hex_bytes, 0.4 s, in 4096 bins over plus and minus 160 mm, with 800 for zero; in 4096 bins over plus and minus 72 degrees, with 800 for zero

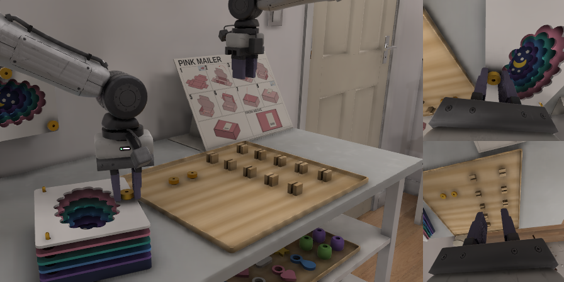R 87 155 1112, -1 100 0, 74 0 68, 30. L -151 303 687, 0 100 0, -96 0 -28, 23. Base. Camera 400, 0 29 96, 100 0 0

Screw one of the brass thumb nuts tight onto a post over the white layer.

800800800800800800AED8067FF802804800C0CFF5800800800
